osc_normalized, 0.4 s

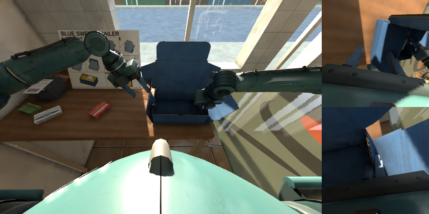R 464 -195 28, 40 0 -92, 0 -100 0, 3. L 452 87 121, 2 -46 -89, -5 -89 46, 60. Base. Head 0 49. Camera 107 0 418, 66 0 -75, 0 -100 0

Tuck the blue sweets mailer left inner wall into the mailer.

[-0.005, 0.000, -0.007, 0.000, 0.000, 0.000, 0.94, -0.010, -0.313, -0.105, 0.192, -0.302, 0.029, -0.10, 0.000, 0.000, 0.000, 0.000, 0.000]
